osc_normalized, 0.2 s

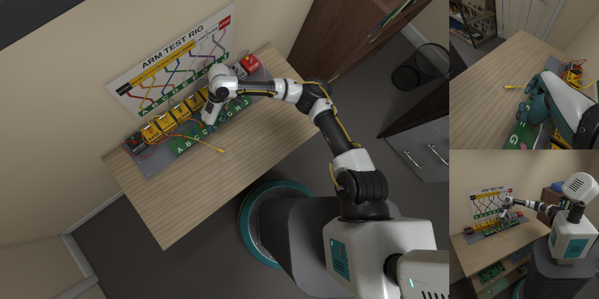R 382 -462 124, -32 15 -94, 71 69 -13, 11, tips 17 29 107, 17 66 108, 7 44 74, -10 41 66, -22 39 59. Base. Camera 387 -172 1096, -2 -19 -98, -100 4 1

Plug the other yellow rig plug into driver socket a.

[-0.126, -0.003, -0.074, 0.216, 0.077, 0.129, 0.76, 0.000, 0.000, 0.000, 0.000, 0.000, 0.000, 0.000, 0.000, 0.000, 0.000, 0.000, 0.000, 0.000, 0.000, 0.000, 0.000, 0.000, 0.000]
